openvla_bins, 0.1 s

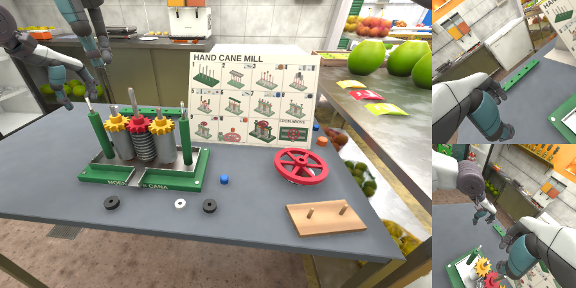R -248 -183 401, -1 80 60, -34 -57 75, 29, tips 21 34 153, 34 82 154, 9 83 154. L -439 -145 612, -1 81 59, -26 56 -78, 62, tips 21 -16 153, 34 -99 155, 9 -99 155. Base. Head 7 36. Camera 398, 0 -81 -59

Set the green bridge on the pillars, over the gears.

145 125 123 127 130 130 62 128 128 128 128 128 128 128 128 128 139 126 142 128 125 126 133 128 128 128 128 128 128 128 128 128 128 128 128 128 128
